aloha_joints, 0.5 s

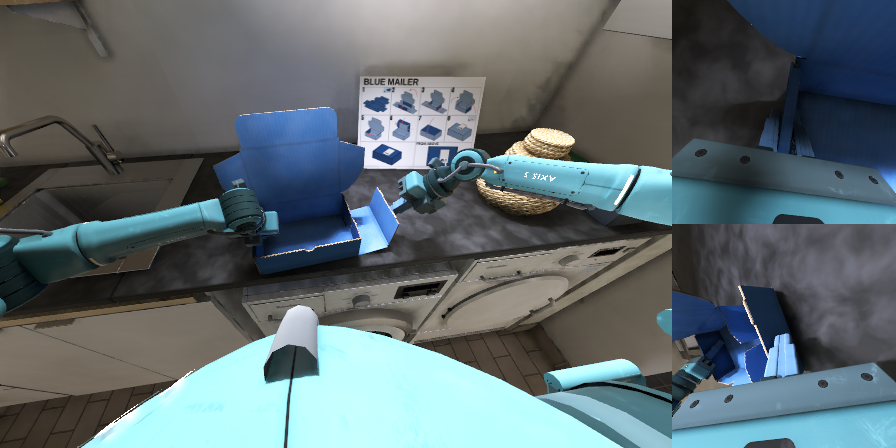R joints 84 62 -99 99 -73 44 -144, 508 -216 66, 27 54 -80, -7 -81 -58, 0. L joints 71 35 -89 105 -137 82 -104, 514 136 23, 48 11 -87, 5 -99 -9, 14. Torso joints 479. Base. Head -8 47. Camera 104 -12 477, 68 -9 -73, -14 -99 0
[1.233, 0.609, -1.546, 1.829, -2.389, 1.433, -1.821, 0.13, 1.464, 1.074, -1.726, 1.725, -1.278, 0.770, -2.520, 0.00, 0.479, 0.000, 0.000, 0.000, -0.139, 0.822]

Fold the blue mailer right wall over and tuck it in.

[1.206, 0.588, -1.582, 1.799, -2.460, 1.420, -1.787, 0.11, 1.665, 0.895, -1.809, 1.863, -1.588, 0.902, -2.126, 0.19, 0.478, 0.000, 0.000, 0.000, -0.142, 0.819]
